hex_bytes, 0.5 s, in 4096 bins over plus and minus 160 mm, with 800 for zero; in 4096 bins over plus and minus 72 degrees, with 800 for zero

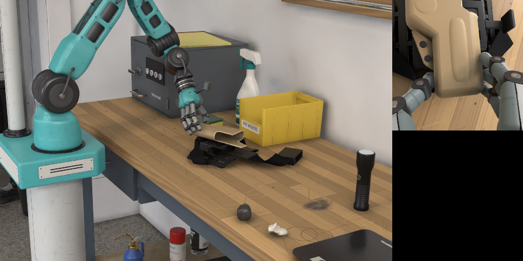R 18 593 1918, 33 81 -48, -61 -20 -77, 49, tips 0 -31 121, 19 30 128, 0 33 124, -19 29 125. Camera 667, 0 30 95, 100 -1 0

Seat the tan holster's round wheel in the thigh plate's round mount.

7EC7F9822800800800AFA800800800800800800800800800800800800
